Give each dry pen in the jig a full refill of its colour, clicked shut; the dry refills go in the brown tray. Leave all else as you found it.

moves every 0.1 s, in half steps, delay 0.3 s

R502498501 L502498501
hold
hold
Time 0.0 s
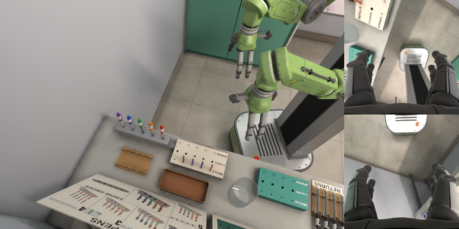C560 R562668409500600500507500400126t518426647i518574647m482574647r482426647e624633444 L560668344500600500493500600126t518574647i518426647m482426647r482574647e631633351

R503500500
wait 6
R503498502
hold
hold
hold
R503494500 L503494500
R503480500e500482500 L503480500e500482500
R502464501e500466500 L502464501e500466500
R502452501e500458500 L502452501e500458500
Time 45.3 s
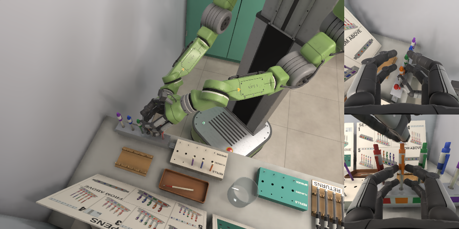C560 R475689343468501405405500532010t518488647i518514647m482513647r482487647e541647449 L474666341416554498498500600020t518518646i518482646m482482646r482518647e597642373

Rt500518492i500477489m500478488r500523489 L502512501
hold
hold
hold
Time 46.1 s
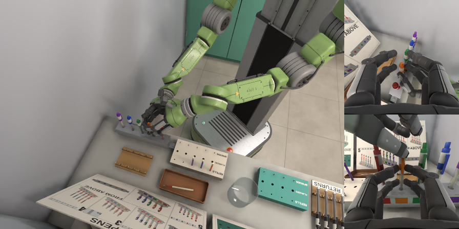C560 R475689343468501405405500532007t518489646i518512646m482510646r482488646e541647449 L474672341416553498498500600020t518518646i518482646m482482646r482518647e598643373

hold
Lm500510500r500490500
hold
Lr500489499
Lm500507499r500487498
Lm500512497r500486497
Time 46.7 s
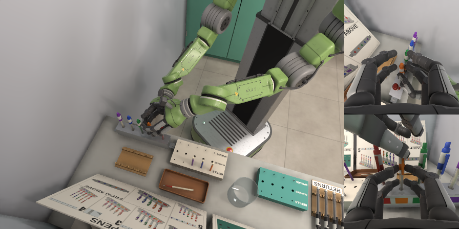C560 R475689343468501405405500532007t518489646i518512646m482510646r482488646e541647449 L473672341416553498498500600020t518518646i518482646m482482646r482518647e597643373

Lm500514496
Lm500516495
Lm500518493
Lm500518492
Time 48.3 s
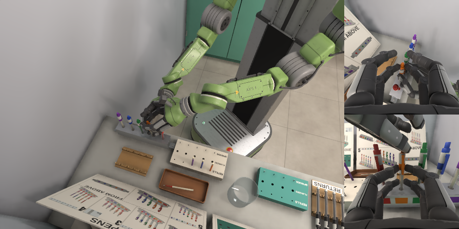C560 R475689343468500405405500532007t518489646i518513646m482510646r482488646e541647449 L473669341416554498498500600020t518518646i518482646m482491647r482514650e597643373

Lm500514492
L502500501
hold
L504498498501500498500
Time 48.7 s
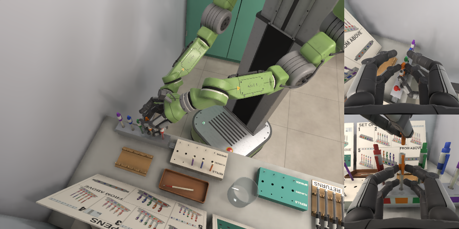C560 R475689343468500405405500532007t518489646i518513646m482510646r482488646e541647449 L473664341415553498498500600020t518518646i518482646m482493646r482516651e596642373

R502498501 L521488486501500488500
R502494501 L537478470501500476500
R502474501 L554468455501500466500
R502452501 L561464446500500463500
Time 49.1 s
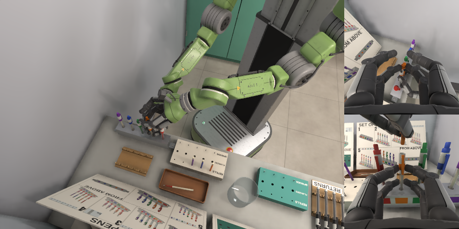C560 R475689343468501405405500532007t518489646i518513646m482510646r482488646e541647449 L473664341416554498498500600020t518518646i518482646m482494645r482516651e596642373

R502420501 L553468450499500474500
R503396500 L541478456500500487500
R500384490 L535482461
R498386479499500502500 L533484462
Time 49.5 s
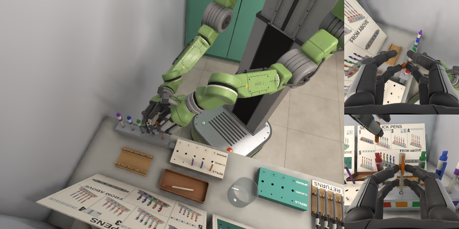C560 R475684343468501405405500532007t518489646i518513646m482510646r482488646e543646450 L484659332429571498498500600020t518518646i518482646m482494645r482516651e593636369

R499402459500498510500e488462483 L530486463e502498494
R502426441502496521500e476474469 L530486463e501502488
R509452439504492541500 L532486461e501498488
R519476444507488558500 L532488461
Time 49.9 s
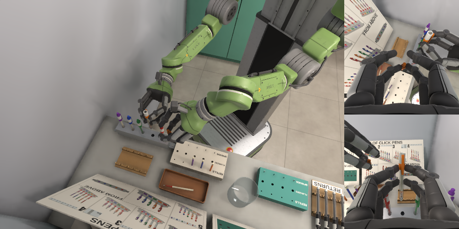C560 R475661340468501405405500532007t518489646i518513646m482510646r482488646e546639454 L492655323433575498498500600020t518518646i518482646m482494645r482516651e592634366

R526484449509488567500 L532484464
R528486453510488570500 L532482467
R528488453510486570500 L532484467
R527486450510486570500 L532484464
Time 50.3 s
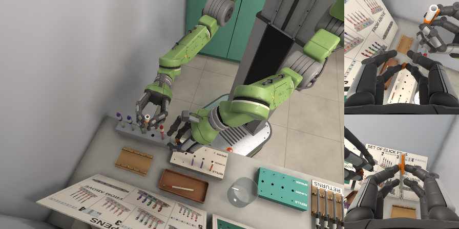C560 R476649327474496404408471526007t518489646i518513646m482510646r482488646e541638447 L498652314434575498498500600020t518518646i518482646m482494645r482516651e593633364

R525488451511488568500t500515493m500478488r500520490 L530484463
R525488451511488568500 L530484463
R525486451511486568500e479486459 L532486464
R526484452510488570500e480482460 L531486466
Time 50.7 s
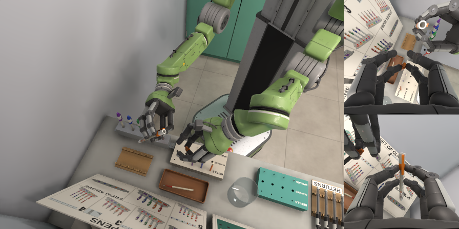C560 R483647316487493401434426514007t518489646i518513646m482510646r482488646e536641440 L505649306433575499498500600020t518518646i518482646m482494645r482516651e594631361

R530480463507490570500e489484472 L525488474
R532472477505494569500 L518490483
R530464490503496570500 L510494493
R530464500500498570500
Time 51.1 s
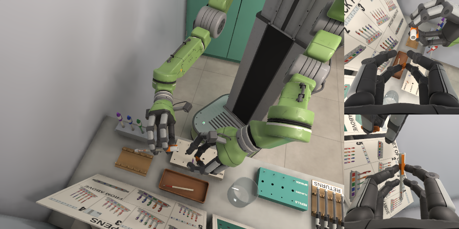C560 R488644305499497400480402503007t518489646i518512646m482510646r482488646e532639431 L512646298433575499498500600020t518518646i518482646m482494645r482516651e594629357

R524464505498500569500 L500498503
R518466503498500566500
R513474502498500549500
R506482502498500529500
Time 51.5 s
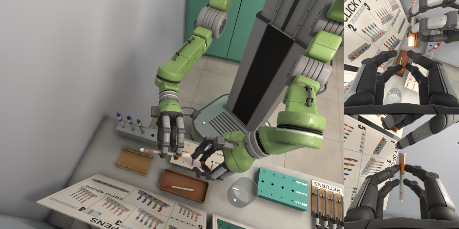C560 R495638301503500400533406501007t518489646i518512646m482510646r482488646e533638430 L514645295433575499498500600020t518518646i518482646m482494645r482516651e594628356

R493482502498500513500
R483482502
R478480503
R478480503501500498500
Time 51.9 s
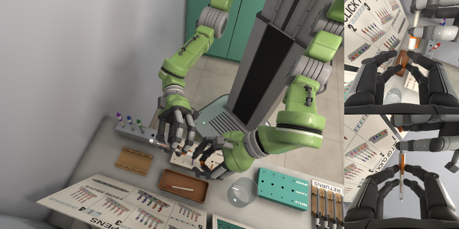C560 R498632301502500400565424501007t518489646i518512646m482510646r482488646e534639431 L514645295434575498498500600020t518518646i518482646m482494645r482516651e594628356

R480488503500500493500 L500498503500500497500
R480500503500500483500 L500496503500500493500
R479520502502500461500 L500494503502500484500
R479538502502500441500 L500492503501500476500
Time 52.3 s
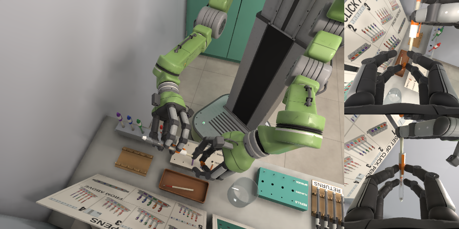C560 R493628301503500400566425502007t518489646i518512646m482510646r482488646e532637429 L514645295434575498498500600020t518518646i518482646m482494645r482516651e594628356

R480548503501500433500 L499492504500500473500
R483554502503500430500 L498492509501500476500
R492552504503500430500 L498494516499500484500
R499552504502500434500 L495494524499500492500
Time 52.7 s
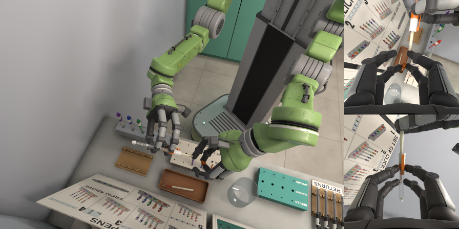C560 R489632301503500400544410501007t518489646i518512646m482510646r482488646e530636428 L514644295442582499498500600020t518518646i518482646m482494645r482516651e591625353

R505540504501502448500 L488498523
R505526504501502466500 L478504519
R503514502502500481500 L476506512
L478504506
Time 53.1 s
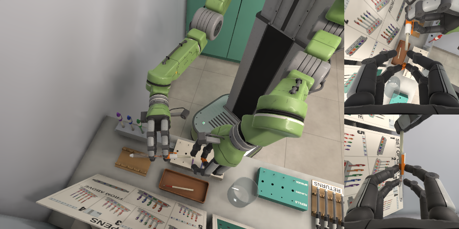C560 R486643301503500400498400500007t518489646i518512646m482510646r482488646e529637427 L514644297453588499498500600020t518518646i518482646m482494645r482516651e587621352

hold
hold
hold
hold
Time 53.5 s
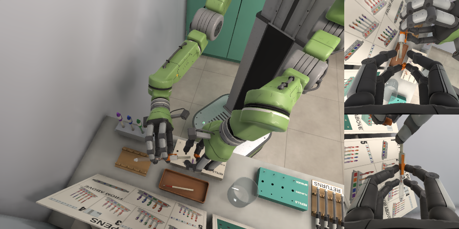C560 R487648301502500400475403499007t518489646i518512646m482510646r482488646e529637427 L509644300454589499498500600020t518518646i518482646m482494645r482516651e585621353

L500498503
hold
R500498503 L499498504
L499498504
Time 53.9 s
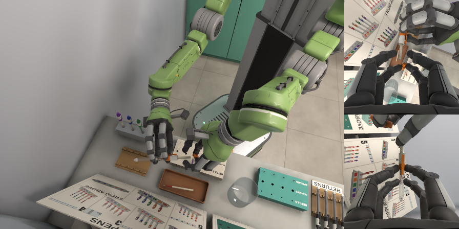C560 R487648301502500400476403499007t518489646i518512646m482510646r482488646e529637427 L509645300454589499498500600020t518518646i518482646m482494645r482516651e585621353

hold
hold
L501498498
L501498496
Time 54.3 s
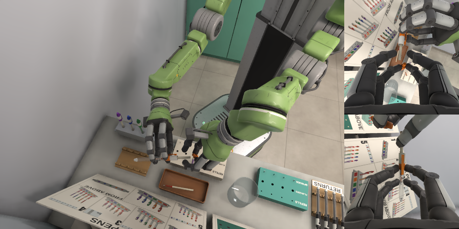C560 R487648301502500400476403499007t518489646i518512646m482510646r482488646e529638427 L508645300454589499498500600020t518518646i518482646m482494645r482516651e585621353

hold
hold
hold
Lt500492500i500509500m500497502
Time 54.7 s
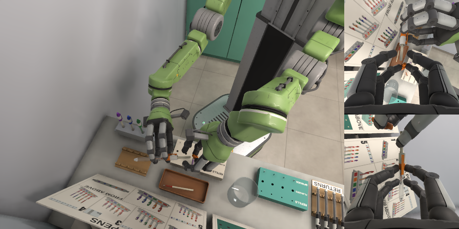C560 R487648301502500400476403499007t518489646i518512646m482510646r482488646e529638427 L508645299454589499498500600020t518518646i518482646m482494645r482516651e585621352

Lt500490500i500510500m500495504
Lm500495504
Rt500516492m499479489r499520491 Lm500501501
Lt500497500i500503499m500510497r500491497
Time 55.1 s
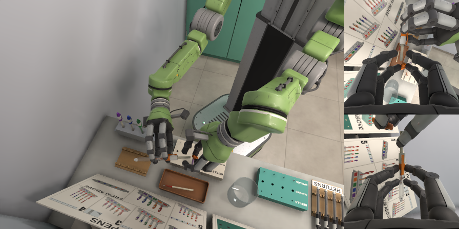C560 R487648301502500400476403499007t518489646i518512646m482510646r482488646e529638427 L508645299454589499498500600017t518517646i518484647m482493645r482516651e585621352

Lt500496500i500505499m500512496
Lt500494499i500506498
hold
hold
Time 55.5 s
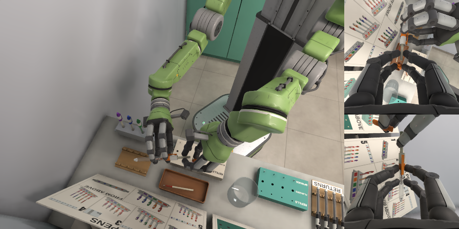C560 R487648301502500400476403499007t518489646i518512646m482510646r482488646e529638427 L508645299454589499498500600003t518509647i518490647m482484650r482508648e585621352

R503502502499500492500 L502494501500500493500t500500498i500503498
R506508502500500480500 L500492503500500483500i500505498
R506516502500500470500 L498492503500500470500t500499497i500506497
R508520503500500463500 L499490502502500461500t500497497i500507497
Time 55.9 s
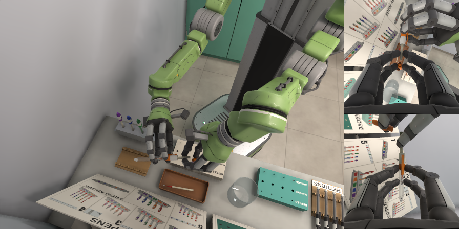C560 R487648301502500400475403499007t518489646i518512646m482510646r482488646e529637427 L508645299454589499498500600002t518508648i518490647m482484650r482508649e585621352

R509520502500500460500e500492497 L498486503501500458500t500495498i500508497e469466484
R510518503502500461500 L499484504500500460500t500493499
R509516504501500468500 L500482503501500466500
R504514505501500476500 L506478502500500473500
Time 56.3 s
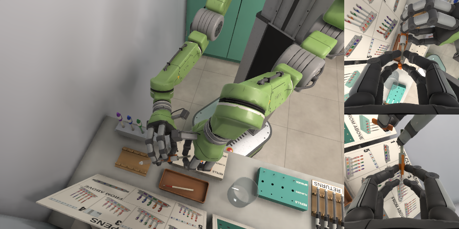C560 R488652301502500400452412499007t518489646i518512646m482510646r482488646e529638427 L509643299476597500498500600002t518510646i518492646m482484650r482508649e577613349

R491512506499500484500 L518470503499500484500
R477512508e490502493 L526458505e509454504
R468512509e489504494 L532452504t500498500i500501500e518456506
R466510512500500497500 L534456501t500498499i500502499e518470503
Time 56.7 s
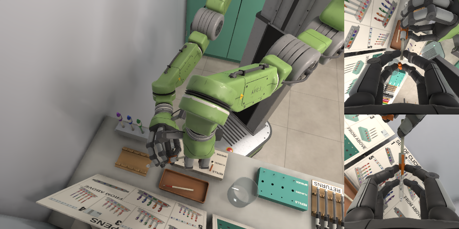C560 R489656301502500400434425498007t518489646i518512646m482510646r482488646e529637427 L510639299500600500498500600002t518509647i518491647m482484650r482508649e568602345

R467506528498506483500 L528490496502506507500t500497499i500503499e518508499
R472496544494512468500e510502527 L518532493502512514500t500495498i500505498e524544498
R478490566489518452500e528508549 L511576488503516520500t500495498i500506498
R483480580486524442500e543514563 L506604485504520525500t500494497i500508497
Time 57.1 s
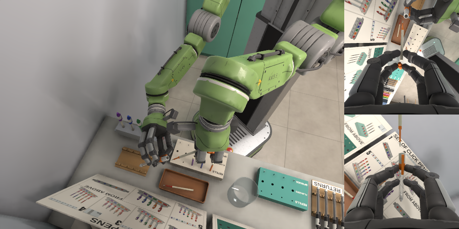C560 R482659303502499400431428499007t518489646i518512646m482510646r482488646e526638425 L516630299499600499498500600003t518509647i518490647m482485650r482508649e572594347

R483482585484526438500e549512567 L503620482503522530500
R485478584484524438500 L500620483503522530500
R489490587487520448500 L499620484502520527500
R495504589489518459500 L498620486501516526500
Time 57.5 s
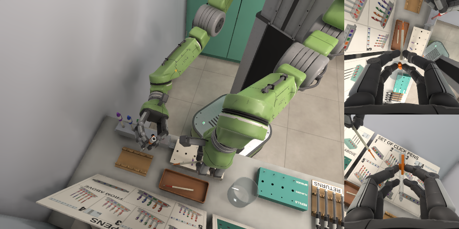C560 R476656318485494401410459516007t518489646i518512646m482510646r482488646e532640436 L517649296483599504512498599002t518508647i518490647m482485650r482508649e577609347

R505530579492512477500 L493622492500510517500
R510554563496504492500 L489618502498504509500
R507572538 L489608504
R503578512 L491594506
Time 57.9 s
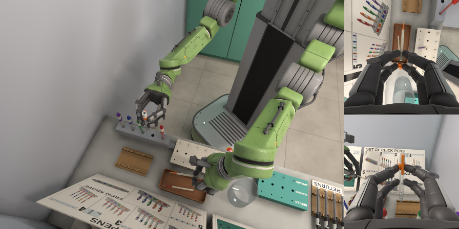C560 R475656337469494405405494531007t518489646i518512646m482510646r482488646e543640450 L517675293466594510526499597002t518508646i518490647m482485650r482508649e584627347

R502566501 L493564502
R502548501 L499536502
R500522503 L502514501
R502506504
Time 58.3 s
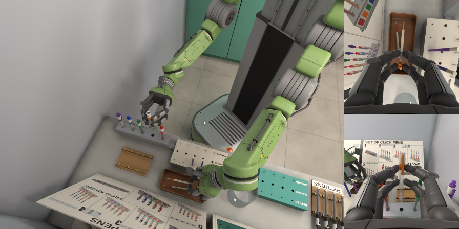C560 R476672343468493405405496532007t518489646i518512646m482510646r482488646e546645454 L514697293465593511527499596002t518508646i518490647m482485650r482508649e584634347

hold
L500498503
hold
hold
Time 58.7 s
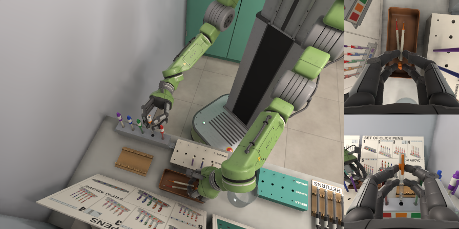C560 R476676343468493405405496532007t518489646i518512646m482510646r482488646e544647452 L514700293464593510527500596002t518508646i518490647m482485650r482508649e584636348

R500498500
R500498500 L500500500
hold
R502500501 L502498501
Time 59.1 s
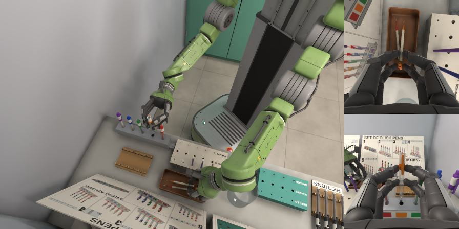C560 R476676343468493405405496532007t518489646i518512646m482510646r482488646e544647452 L514700293464593510527500596002t518508646i518490647m482485650r482508649e584636348

hold
hold
hold
Lt500515500i500489500
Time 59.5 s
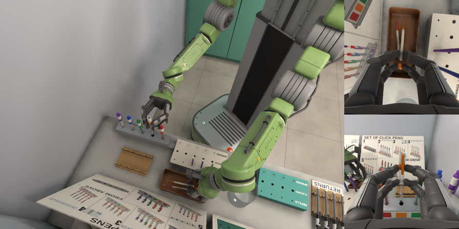C560 R476677343468494405405496532007t518489646i518512646m482510646r482488646e544647452 L514700293464593510527500596002t518508646i518490647m482485650r482508649e584636347

Lt500514498i500491499
Lt500513497i500491499
Lt500504500i500496501
Lt500498502i500500501
Lt500496502i500502501
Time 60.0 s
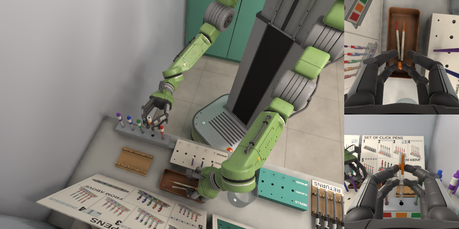C560 R476677343468494405405496532007t518489646i518512646m482510646r482488646e544647452 L514700293464593510527500596021t518520645i518483646m482485650r482508649e584636347

hold
hold
hold
hold
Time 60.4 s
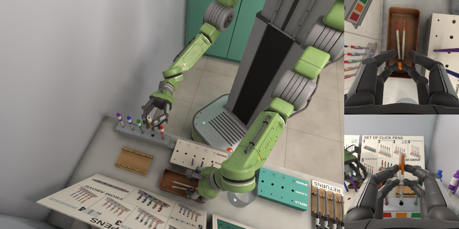C560 R476677343468493405405496532007t518489646i518512646m482510646r482488646e544647452 L514700293464593510527500596021t518519646i518482647m482485650r482508649e584636347

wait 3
L503498502
hold
hold
Rt501516492i499478490m499480489r499520490
L502492501
R502502501 L504482501
R502504501 L507460500
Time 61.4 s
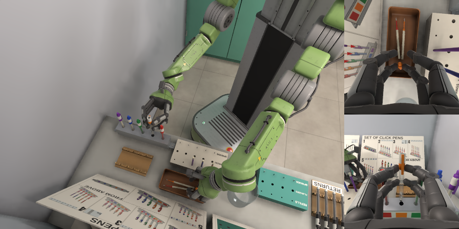C560 R476677343468493405405496532007t518489646i518512646m482510646r482488646e544647452 L514700293464593510527500596019t518518646i518483647m482485650r482508649e584636348

R500506503 L508432499
R500508503 L507408500
R500512503 L503392502501498498500
R503514502 L509404512502486497500
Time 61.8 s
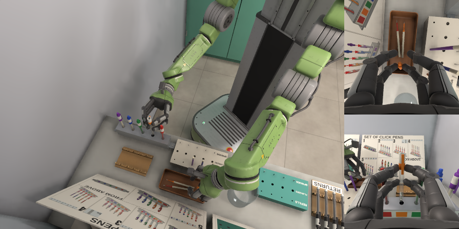C560 R476677343468494405405496532007t519489646i518512646m482510646r482489646e544647452 L515694293464593509526500596019t518518646i518483647m482485650r482508649e585635348

R502514501 L520436527503468492500
R502516501 L531468538504450488500
R502520504 L538488546504438485500
R500522503 L541498551505432484500
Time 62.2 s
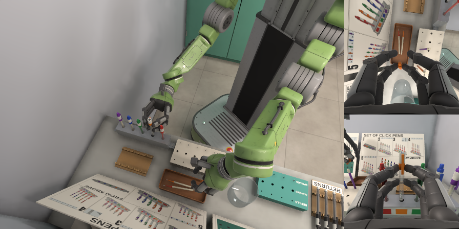C560 R476680343468493405405496532007t519489646i518512646m482510646r482489646e543648451 L517674294465593507519500598019t518518646i518483647m482485650r482508649e586629349

R500526503 L541502551505432484500
R502522501 L538506546504436485500e523500540
R502520501e490498490 L531514541504442485500e517504530
R502512501 L524520531503458490500
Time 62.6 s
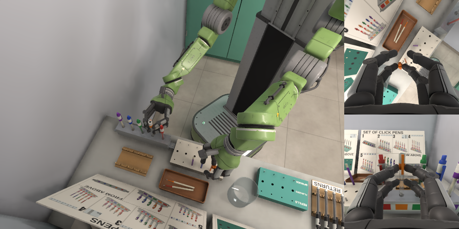C560 R476685343468493405405496532007t519489646i518512646m482510646r482489646e542648449 L526672303475597495472498596019t518518646i518483647m482485650r482508649e592629360

R502508501 L514524515502480494500
R502506501 L505520506
L502510504
L502502501500500500500
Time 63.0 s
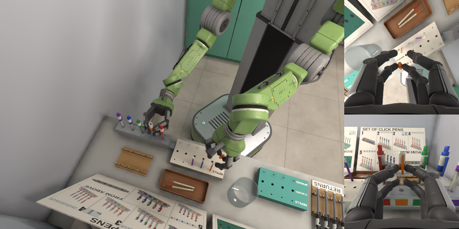C560 R476689343468493405405496532007t519489646i518512646m482510646r482489646e540649447 L532675311486598489439500579019t518518646i518483647m482485650r482508649e597629368

L502498501
hold
hold
hold
hold
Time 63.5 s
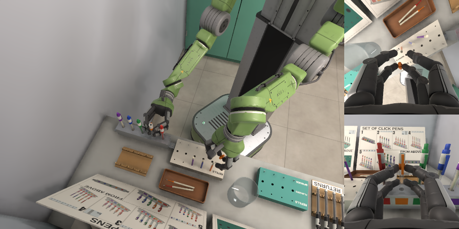C560 R476690343468493405405496532007t519489646i518512646m482510646r482489646e539649447 L532677311487599490438500579019t518518646i518483647m482485650r482508649e597630368

hold
L502504501
L502508501
L502516501
L502522501
L502522501
L500514500
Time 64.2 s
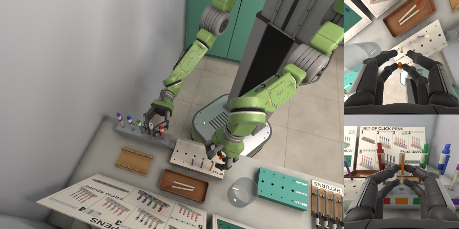C560 R476690343468493405405496532007t519489646i518512646m482510646r482489646e540649447 L532678311487599490438500579019t518518646i518483647m482485650r482508649e597630368

L502508501
hold
hold
hold
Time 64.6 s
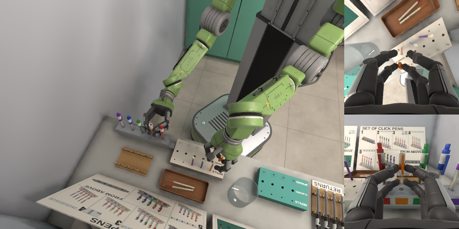C560 R476690343468493405405496532007t519489646i518512646m482510646r482489646e540649447 L532683311487599490438500579019t518518646i518483647m482485650r482508649e597632368

Lt500491500i500507499
hold
hold
hold
hold
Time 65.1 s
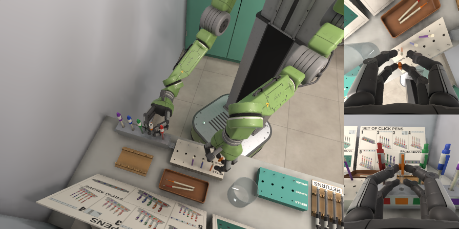C560 R476690343468493405405496532007t519489646i518512646m482510646r482489646e540649447 L532683311487599490438500579016t518517646i518485647m482485650r482508649e598632368

Lt500499501i500502500
hold
Rt499516492i501478489m501480490r501519491
hold
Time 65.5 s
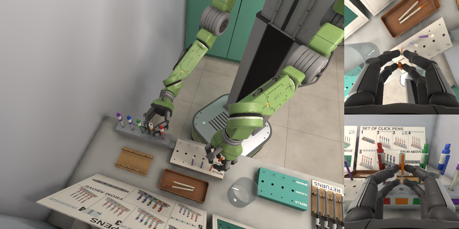C560 R476690343468493405405496532007t519489646i518512646m482510646r482489646e539649447 L532683311487599490438500579005t518510646i518489647m482485650r482508649e598632368

hold
L502494501
L502490501
L500486503
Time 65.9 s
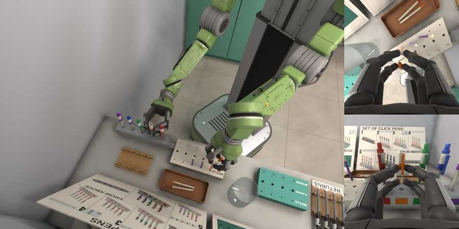C560 R476690343468493405405496532007t518489646i518512646m482510646r482489646e539649447 L532683311487599490438500579004t518510648i518490647m482485650r482508649e598632368

L500482503
L502480501
L502476501
L502466501
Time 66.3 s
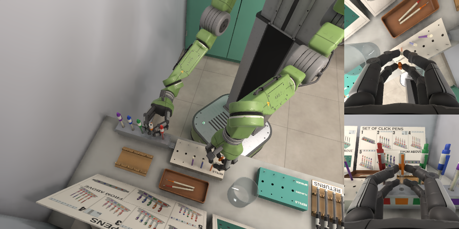C560 R476689343468493405405496532007t518489646i518512646m482510646r482489646e539649447 L532681311487599490438500579004t518510648i518490647m482485650r482508649e597631368

L500452503
L500430510500506500500
L494412521500512500500
L470416533500516500500e476472489
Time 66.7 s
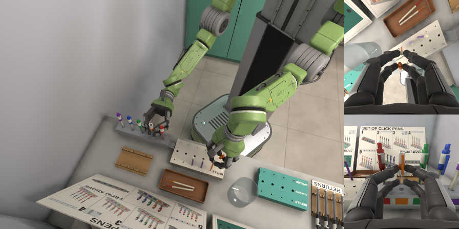C560 R476689343468493405405496532007t518489646i518512646m482510646r482489646e539649447 L532676311487599489438500579004t518510648i518490647m482485650r482508649e597629368

L441432541501520498500e459478481
R502498501 L413448542501522498500e440478477
L396462545500520500500e430474477
L391470545502520501500e426468482
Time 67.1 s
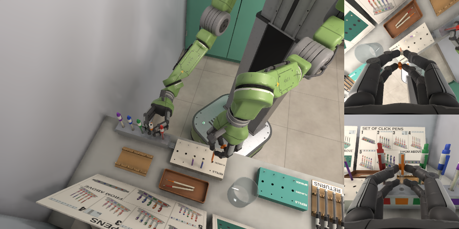C560 R476689343468493405405496532007t518489646i518512646m482510646r482489646e540649447 L531661314486598490443500582004t518510648i518490647m482485650r482508649e595623367

Re497498498 L392470547502520501500e424462488
L394470548500520503500
L398474549500520503500
L413486552500520503500
